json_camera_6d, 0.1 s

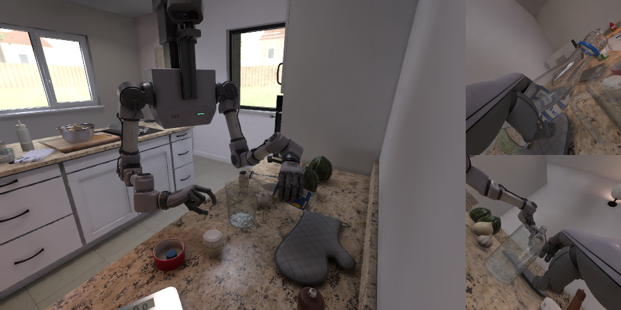R -84 180 744, 83 55 5, 55 -82 -17, 37, tips 15 20 124, 23 73 125, 5 73 126, -11 41 66, -27 37 59. L 166 142 701, -17 96 -22, 19 25 95, 39, tips 16 -16 123, 23 -70 124, 5 -71 125, -14 -78 122, -35 -82 109. Base. Camera 1467, 0 -94 -33
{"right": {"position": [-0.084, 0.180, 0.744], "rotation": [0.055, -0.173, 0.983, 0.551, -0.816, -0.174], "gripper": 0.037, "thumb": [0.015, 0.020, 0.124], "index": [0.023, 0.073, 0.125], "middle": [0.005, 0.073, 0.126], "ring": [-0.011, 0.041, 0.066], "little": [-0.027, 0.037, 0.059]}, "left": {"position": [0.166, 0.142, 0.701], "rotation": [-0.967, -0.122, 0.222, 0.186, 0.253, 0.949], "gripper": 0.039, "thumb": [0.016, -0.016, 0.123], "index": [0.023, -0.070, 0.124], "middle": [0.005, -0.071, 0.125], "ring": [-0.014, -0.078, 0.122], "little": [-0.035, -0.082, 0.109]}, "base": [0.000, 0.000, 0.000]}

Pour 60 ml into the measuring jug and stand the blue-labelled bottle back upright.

{"right": {"position": [-0.084, 0.180, 0.743], "rotation": [0.055, -0.173, 0.983, 0.550, -0.817, -0.174], "gripper": 0.038, "thumb": [0.015, 0.020, 0.124], "index": [0.023, 0.073, 0.125], "middle": [0.005, 0.073, 0.126], "ring": [-0.012, 0.041, 0.066], "little": [-0.027, 0.037, 0.059]}, "left": {"position": [0.166, 0.141, 0.701], "rotation": [-0.967, -0.119, 0.223, 0.188, 0.252, 0.949], "gripper": 0.024, "thumb": [0.017, -0.048, 0.115], "index": [0.021, -0.052, 0.120], "middle": [0.005, -0.061, 0.122], "ring": [-0.014, -0.073, 0.121], "little": [-0.030, -0.079, 0.110]}, "base": [0.000, 0.000, 0.000]}
